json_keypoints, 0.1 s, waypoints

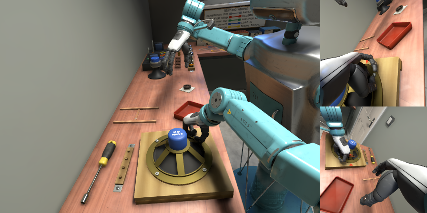R 458 -136 1063, 0 0 -100, 83 56 0, 81, tips 15 -1 124, 21 94 126, 4 95 126. L 448 82 876, 0 0 -100, -65 76 0, 0, tips 10 -37 105, 28 -58 108, 6 -44 75. Base. Camera 575 529 1310, -3 -85 -53, -99 10 -10
{"right": {"points": [458.4, -136.1, 1182.8, 416.6, -164.5, 1062.9, 500.1, -108.1, 1062.8], "thumb": [14.6, -1.3, 124.2], "index": [21.0, 94.2, 125.5], "middle": [4.3, 94.8, 125.5]}, "left": {"points": [448.1, 81.5, 996.3, 441.2, 89.3, 876.3, 454.1, 74.1, 876.2], "thumb": [9.5, -36.9, 105.4], "index": [28.0, -57.6, 107.8], "middle": [6.4, -43.9, 75.0]}, "base": [0.0, 0.0, 0.000]}

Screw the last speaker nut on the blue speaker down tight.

{"right": {"points": [459.1, -135.6, 1183.0, 417.2, -163.7, 1062.9, 500.9, -107.2, 1063.0], "thumb": [14.7, -1.6, 124.3], "index": [21.0, 94.6, 125.6], "middle": [4.4, 95.6, 125.5]}, "left": {"points": [449.3, 81.6, 997.3, 441.0, 91.1, 877.4, 456.8, 72.4, 877.3], "thumb": [18.8, -32.7, 105.5], "index": [17.9, -61.9, 107.6], "middle": [6.3, -43.9, 74.7]}}
